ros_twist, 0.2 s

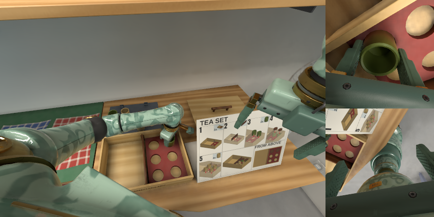R 343 -116 389, 0 1 -100, -21 -98 -1, 110. L 421 135 48, -1 1 -100, -99 14 1, 53. Base. Head 25 48. Camera 116 33 641, 61 28 -74, 42 -91 0

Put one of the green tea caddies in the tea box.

right_twist: {linear: {x: 0.000, y: 0.000, z: 0.000}, angular: {x: 0.00, y: 0.00, z: 0.00}}
right_gripper: {position: 0.110}
left_twist: {linear: {x: 0.001, y: -0.001, z: -0.020}, angular: {x: 0.00, y: 0.00, z: 0.00}}
left_gripper: {position: 0.048}
cmd_vel: {linear: {x: 0.000, y: 0.000}, angular: {z: 0.00}}
head: {pan: 0.00, tilt: 0.00}
